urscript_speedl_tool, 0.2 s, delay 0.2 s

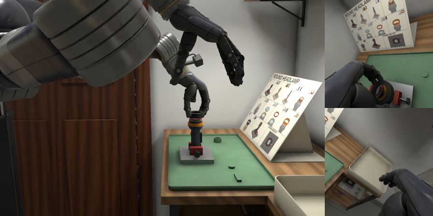R 82 56 581, 0 100 0, 100 0 -1, 96, tips 15 -12 123, 21 106 124, 4 106 125, -13 107 122, -28 104 102. L 106 198 942, 0 100 0, -75 0 -66, 47, tips 14 -15 124, 24 -77 126, 6 -77 125, -10 -43 56, -22 -42 51. Base. Camera 372, 0 19 98, 100 2 0

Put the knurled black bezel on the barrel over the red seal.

speedl(in_tool([0.002, 0.000, 0.000, 0.00, 0.00, 0.00]), a=5) # right
rq_move(0) # right
set_thumb([0.000, 0.000, 0.000]) # right
set_index([0.000, 0.000, 0.000]) # right
set_middle([0.000, 0.000, 0.000]) # right
set_ring([0.000, 0.000, 0.000]) # right
set_little([0.000, 0.000, 0.000]) # right
speedl(in_tool([-0.025, -0.036, 0.026, 0.03, 0.02, -0.14]), a=5) # left
rq_move(170) # left
set_thumb([0.000, 0.000, 0.000]) # left
set_index([0.000, 0.000, 0.000]) # left
set_middle([0.000, 0.000, 0.000]) # left
set_ring([0.000, 0.000, 0.000]) # left
set_little([0.000, 0.000, 0.000]) # left
set_base([0.000, 0.000, 0.00])
